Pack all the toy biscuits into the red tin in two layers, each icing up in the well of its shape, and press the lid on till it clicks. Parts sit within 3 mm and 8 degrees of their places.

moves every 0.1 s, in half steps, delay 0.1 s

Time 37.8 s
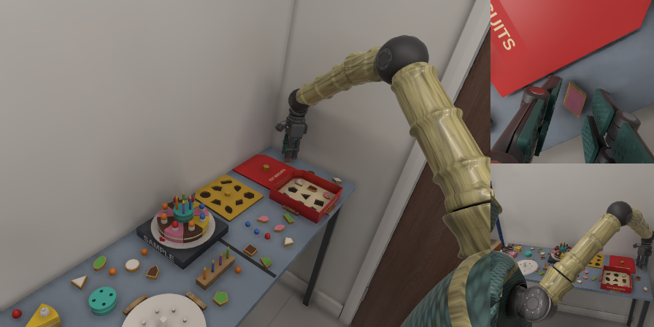C532 R565667546500600501484500599033e600543451

R504512504
R502512502
R500512500
R498512498
R500508498
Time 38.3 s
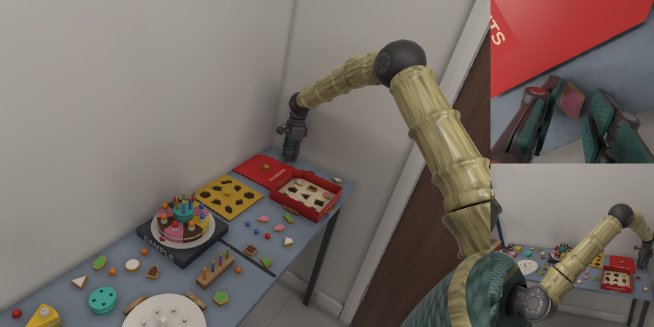C532 R566670547499600500483500599033e601546453

hold
hold
R500498498500500498467
hold
R498500500
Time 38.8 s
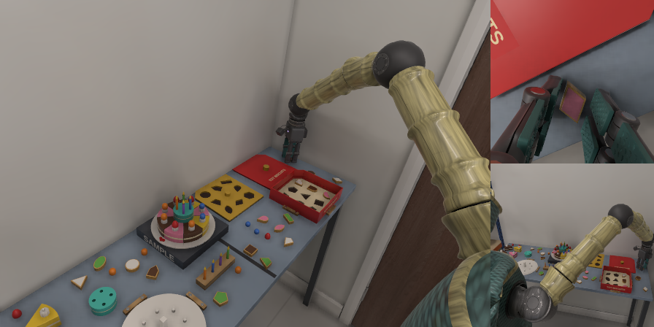C532 R566671547500600500483500599026e600546453

hold
hold
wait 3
R500486496500498502500
R498468490500494502500
R495444470502486500500
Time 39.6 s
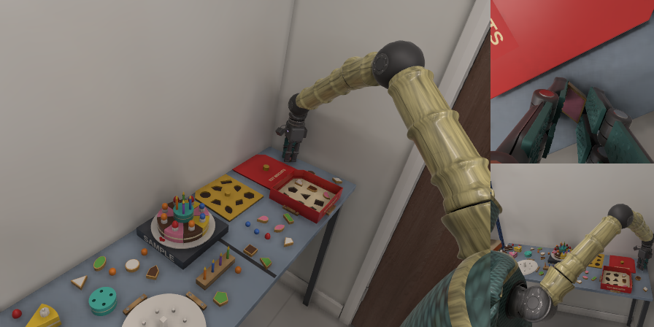C532 R566671547500600500483500598021e601546453

R491428447500476498500e522432463
R488430421500466498500
R485444403498460500500
R483468393498456500500
R481486387498456500500
